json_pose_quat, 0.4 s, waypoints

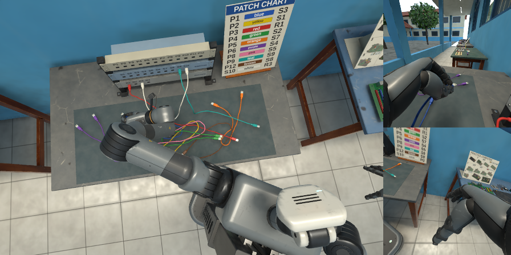R 310 -419 224, -7 29 -95, 98 18 -2, 96, tips 17 -13 122, 29 106 123, 6 107 125, -18 107 121. L 209 656 158, 13 68 -72, 84 -46 -28, 2, tips 19 -37 123, 24 -52 123, 6 -59 125, -14 -43 56. Base. Camera 62 264 1196, 20 8 -98, 37 -93 0
{"right": {"position": [0.310, -0.419, 0.224], "rotation": [0.123, -0.634, -0.758, -0.090], "gripper": 0.096, "thumb": [0.017, -0.013, 0.122], "index": [0.029, 0.106, 0.123], "middle": [0.006, 0.107, 0.125], "ring": [-0.018, 0.107, 0.121]}, "left": {"position": [0.209, 0.656, 0.158], "rotation": [0.291, -0.822, -0.432, -0.232], "gripper": 0.002, "thumb": [0.019, -0.037, 0.123], "index": [0.024, -0.052, 0.123], "middle": [0.006, -0.059, 0.125], "ring": [-0.014, -0.043, 0.056]}, "base": [0.000, 0.000, 0.000]}

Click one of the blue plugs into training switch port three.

{"right": {"rotation": [0.123, -0.634, -0.758, -0.091], "index": [0.029, 0.106, 0.124]}, "left": {"position": [0.290, 0.632, 0.213], "rotation": [0.228, -0.901, -0.216, -0.299], "gripper": 0.000, "thumb": [0.019, -0.050, 0.118], "index": [0.024, -0.049, 0.122], "middle": [0.006, -0.049, 0.120], "ring": [-0.013, -0.042, 0.056]}}
